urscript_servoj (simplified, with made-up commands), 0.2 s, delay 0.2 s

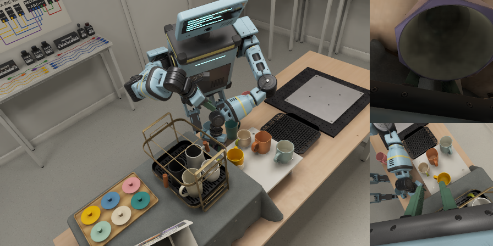R joints 131 33 -76 65 -57 97 -47, 564 -163 512, -1 56 -83, 100 2 0, 31. L joints 93 -1 -102 85 -125 64 -127, 444 -136 52, 26 -25 -93, 69 73 0, 34. Torso joints 446. Base. Camera 1352 -413 1237, -71 12 -69, 32 93 -16
right: servoj([2.2844, 0.5752, -1.3284, 1.1273, -0.9990, 1.6905, -0.8276])
right: rq_move(182)
left: servoj([1.6276, -0.0226, -1.7768, 1.4917, -2.1895, 1.1154, -2.2166])
left: rq_move(176)
set_torso([0.446])
set_base([0.000, 0.000, 0.0000])

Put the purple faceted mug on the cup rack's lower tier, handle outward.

left: servoj([1.6163, -0.0263, -1.7848, 1.4754, -2.1989, 1.1008, -2.2197])
set_base([0.000, 0.000, -0.0001])
